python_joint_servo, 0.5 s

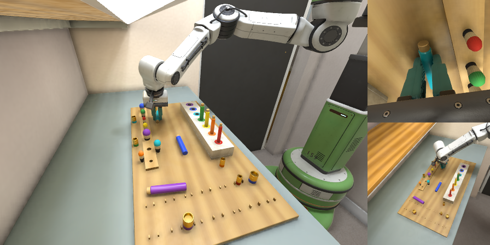R joints 28 99 -126 73 101 -71 139, 960 -112 947, -4 -25 -97, 99 -16 0, 15. Torso joints 466. Camera 1030 531 1293, -24 -83 -51, -96 28 1
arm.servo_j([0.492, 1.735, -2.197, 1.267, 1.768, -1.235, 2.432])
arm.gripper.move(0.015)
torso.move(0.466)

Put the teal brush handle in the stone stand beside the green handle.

arm.servo_j([0.626, 1.793, -2.089, 1.393, 1.878, -1.187, 2.358])
arm.gripper.move(0.000)
